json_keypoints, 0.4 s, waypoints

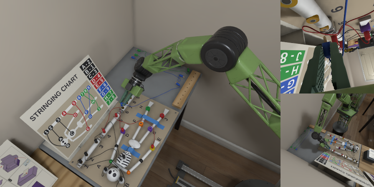R 946 395 68, -15 80 -59, -98 -18 0, 12. Base. Camera 400 695 979, 47 -38 -80, -62 -78 0
{"arm": {"points": [963.1, 299.4, 138.5, 961.4, 397.9, 68.1, 929.8, 392.1, 68.1]}, "base": [0.0, 0.0, 0.000]}

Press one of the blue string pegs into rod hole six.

{"arm": {"points": [960.7, 298.1, 121.7, 952.7, 395.1, 50.8, 932.9, 391.5, 50.9]}, "base": [0.0, 0.1, 0.000]}
